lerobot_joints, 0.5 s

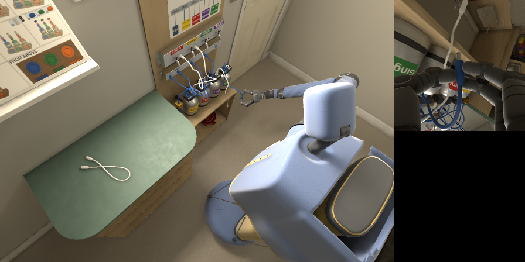R joints 7 78 -57 89 11 28 -56, 629 -583 595, 67 59 -45, -74 57 -36, 6, tips 0 -16 158, 15 14 161, -15 13 160. Torso joints 642. Base. Camera 140 466 1950, 32 -35 -88, -67 -74 5
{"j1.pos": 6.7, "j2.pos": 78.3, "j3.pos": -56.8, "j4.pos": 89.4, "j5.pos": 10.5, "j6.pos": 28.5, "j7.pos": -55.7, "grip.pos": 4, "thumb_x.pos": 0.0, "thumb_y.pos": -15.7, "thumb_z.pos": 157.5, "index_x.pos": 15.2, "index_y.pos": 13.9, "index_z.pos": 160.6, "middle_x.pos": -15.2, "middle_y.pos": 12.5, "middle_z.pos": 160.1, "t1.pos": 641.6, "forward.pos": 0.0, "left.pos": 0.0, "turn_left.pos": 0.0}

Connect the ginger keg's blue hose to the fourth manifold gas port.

{"j1.pos": 9.5, "j2.pos": 83.6, "j3.pos": -55.0, "j4.pos": 84.6, "j5.pos": 17.7, "j6.pos": 49.8, "j7.pos": -72.9, "grip.pos": 0, "thumb_x.pos": 0.0, "thumb_y.pos": 1.2, "thumb_z.pos": 147.5, "index_x.pos": 15.2, "index_y.pos": -1.6, "index_z.pos": 152.0, "middle_x.pos": -15.2, "middle_y.pos": -1.8, "middle_z.pos": 152.1, "t1.pos": 641.5, "forward.pos": 0.0, "left.pos": -0.1, "turn_left.pos": 0.0}
